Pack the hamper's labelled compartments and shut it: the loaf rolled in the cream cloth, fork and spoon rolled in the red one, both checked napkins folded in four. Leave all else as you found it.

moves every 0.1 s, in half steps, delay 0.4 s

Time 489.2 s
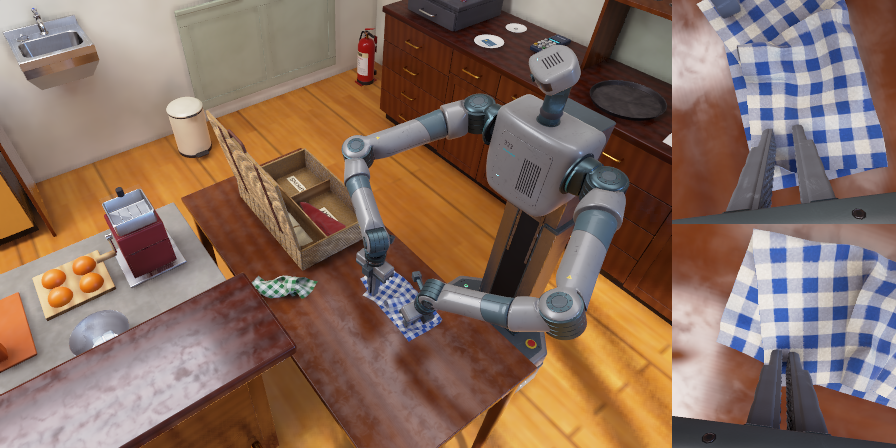C545 R523850508500600500566500425006e513760590 L552850477486595528590500545020e630753420

R498502528502516501500 L513500495500490500500
R497502529502518501500 L513498495500490500500
R498502528500518500500 L515498493500490500500
R496502527501518498500 L515498493500490500500
R496502527501516498500 L513500492500490500500
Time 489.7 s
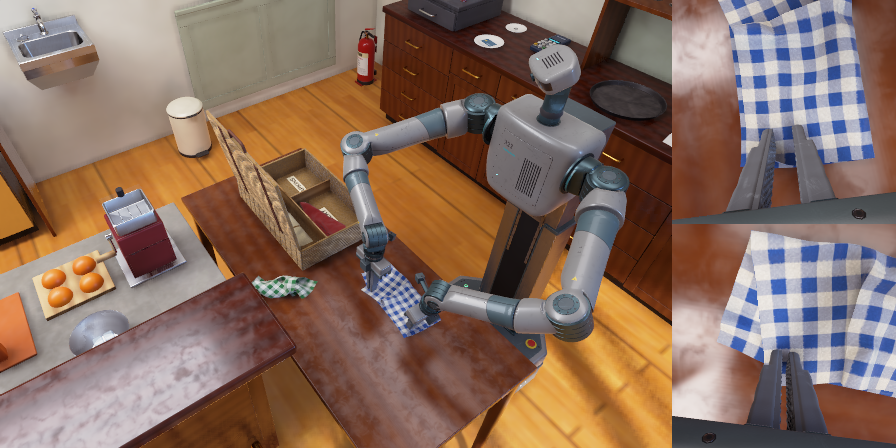C545 R522850513500600499557499418006e512760595 L554850475484595527586500551020e633753418

R499502523502514501500 L511500495500492500500
R499502519500510500500 L508500496500494500500
hold
hold
hold
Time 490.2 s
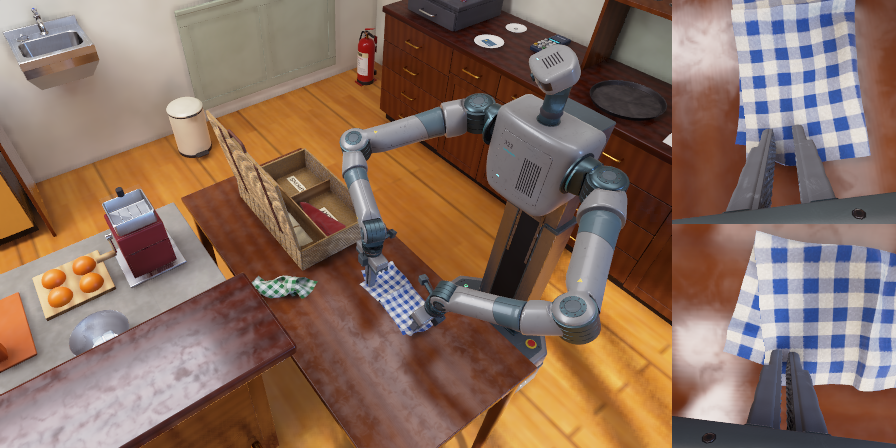C545 R521850518500600500546500411006e511760600 L557850474482595526582500558020e637753416

hold
R502500504 L502498501
hold
hold
R501500503
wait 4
R502498504502502501500
